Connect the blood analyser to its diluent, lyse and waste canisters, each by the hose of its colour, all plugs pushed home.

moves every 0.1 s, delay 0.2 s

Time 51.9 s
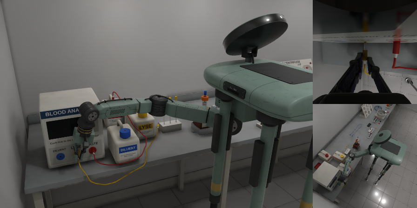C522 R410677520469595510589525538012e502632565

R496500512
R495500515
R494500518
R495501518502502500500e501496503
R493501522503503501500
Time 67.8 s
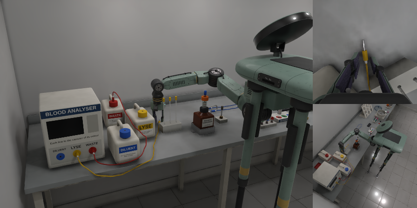C522 R504691643504600508598498481031e591621651

hold
R500502500500500499469
hold
hold
hold
hold
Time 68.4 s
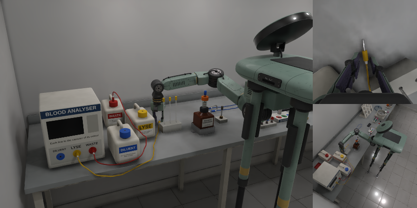C522 R503691643503600508598498481023e590621651

R501501501
hold
hold
hold
hold
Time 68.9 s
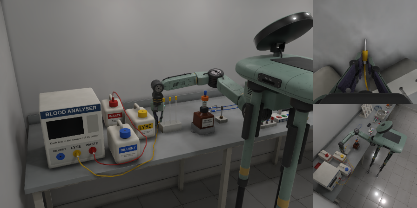C522 R504692643504600508598498481013e590621651

hold
hold
R500489501
R499475500501499501500
R494459499503498505500e506479496
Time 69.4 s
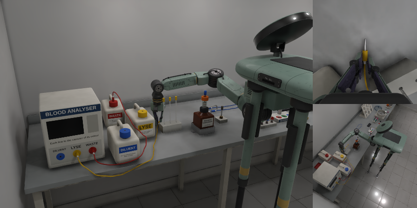C522 R504692643504600508598498481012e590621651

R488452498505495510500e509483499
R482448498507489514500e511487501
R479448497509484516500e511494503
R478450496512481517500e512498504
R478457494513480517500e513497504
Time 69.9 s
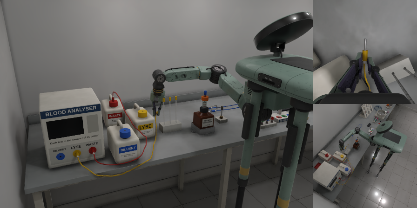C522 R498669642488598515599514492012e595614650

R478463493514479519500e516494504
R479469490516479519500
R479475488518479518500
R477478485519478517500e508513508
R476481484521477513500e501514506
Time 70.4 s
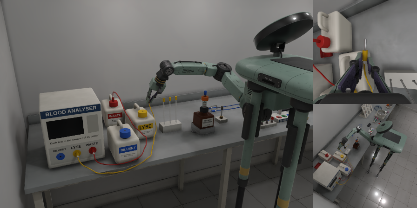C522 R487650638451583527586539534012e602612652

R475483483523477510500e496506501
R476482484525477506500e494495496
R478482485525477503500e494495496
R481481488524478499500e490501497
R485482489522479494500e487500495
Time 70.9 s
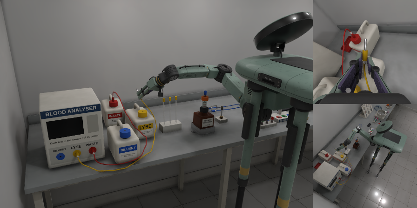C522 R475640630426560530555530578012e600613652

R489482489520479486500e482499492
R493482489518479481500e477493487
R495484489514480478500e472496485
R496485490512481479500e471493482
R496486491509485486500
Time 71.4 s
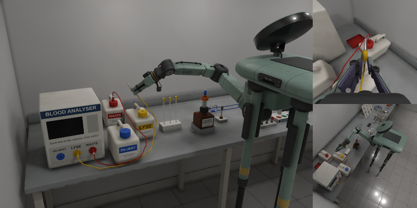C522 R469631624428566523522491597012e590612648

R495485493508489494500
R496491496505494499500
R498497499
R499500500501500501500
hold
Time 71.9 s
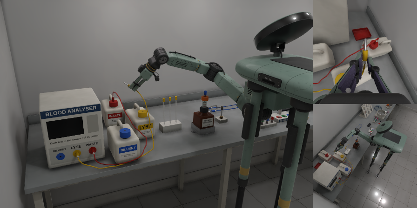C522 R467624620436575519500475597012e584610643

R500500500
hold
B495498500
B484493499
B469485499
